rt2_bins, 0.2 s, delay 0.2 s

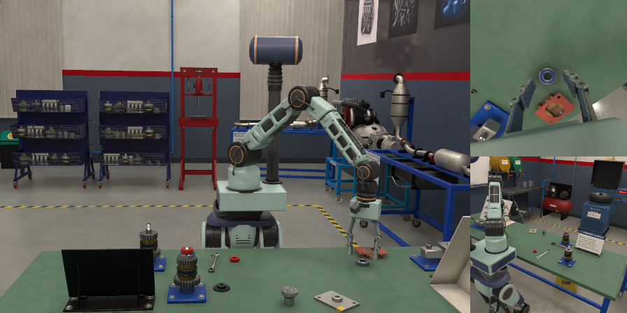R 423 369 47, 0 0 -100, -50 -86 0, 70. Base. Camera 1978 -226 628, -98 9 -16, 9 100 2

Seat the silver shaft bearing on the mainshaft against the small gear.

0 129 128 120 130 128 128 125 128 128 128
